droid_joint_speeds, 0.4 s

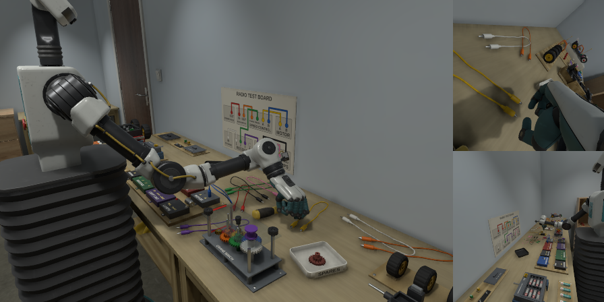R joints 37 20 62 -20 -87 61, 524 -506 40, -13 -4 -99, 26 -97 0, 8, tips 17 30 106, 18 64 108, 6 43 74, -10 40 66, -21 39 60. Torso joints 341. Base. Camera -95 -1087 533, 53 79 -31, 83 -56 -3

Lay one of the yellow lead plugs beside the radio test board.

[0.32, -0.13, -0.77, -0.20, 0.44, 0.15, 0.91, 0.000, 0.000, 0.000, 0.000, 0.000, 0.000, 0.000, 0.000, 0.000, 0.000, 0.000, 0.000, 0.000, 0.000, 0.000, 0.000, 0.000, 0.000, 0.000]
